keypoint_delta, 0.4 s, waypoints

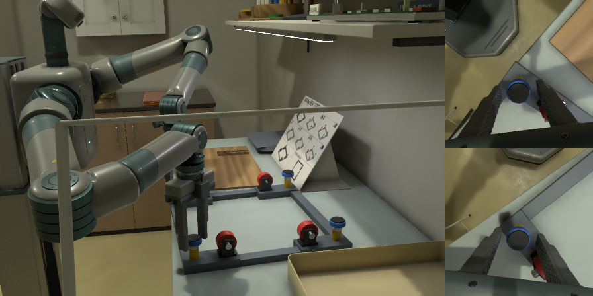R -86 517 941, -1 100 0, 59 0 81, 62. L -162 520 1313, 0 100 0, 56 0 83, 62. Base. Camera 594, -1 29 96, 100 3 0

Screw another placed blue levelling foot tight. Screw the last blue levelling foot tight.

R505421477501500498497500501 L506433546497501501501501499 B500500500
